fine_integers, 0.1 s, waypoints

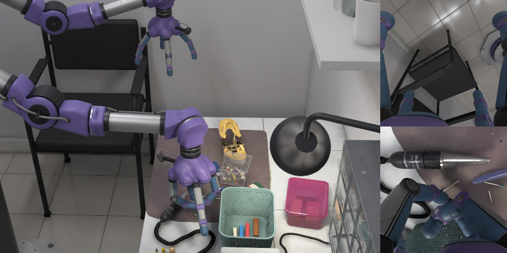R 721 -482 23, 0 -18 -98, 100 4 0, 0, tips 0 -1 161, -27 0 116, 0 15 158, -146 0 157. L 736 258 130, 0 0 -100, 0 -100 0, 195, tips 0 110 179, 110 0 179, 0 -110 179, -110 0 179. Camera 533 -1718 1186, 12 81 -57, 99 -16 -2
72060,-48212,2251,20862,21667,-1921,0,0,-135,16091,-2660,-6,11588,-11,1456,15821,-14618,3,15714,73620,25828,13025,-31409,6,-10,19540,0,10978,17881,10987,2,17877,1,-10986,17877,-10986,0,17877

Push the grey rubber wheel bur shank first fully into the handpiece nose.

71686,-48211,804,21102,21135,-2194,0,0,66,15904,-2673,-7,11608,-11,1320,15758,-14587,3,15661,73629,25823,13024,-31412,0,-12,19540,0,10979,17881,10987,2,17877,0,-10987,17877,-10987,0,17877
